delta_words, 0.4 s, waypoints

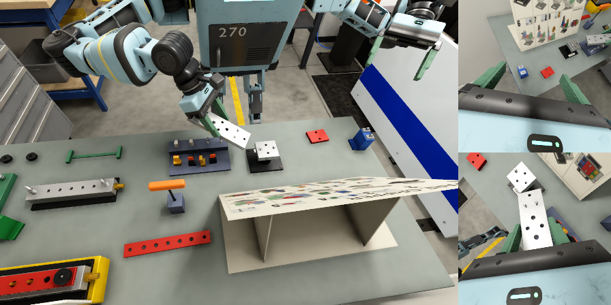R -16 444 397, 47 87 -18, -37 1 -93, 54. L 438 338 507, -37 64 -68, -88 0 48, 110. Base. Camera 566, 2 82 57, 100 -2 0

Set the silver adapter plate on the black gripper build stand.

R right 60 down 19 away 17 tipnear 2 ccw 24 tipright 14 close 10 L right 0 B499500500
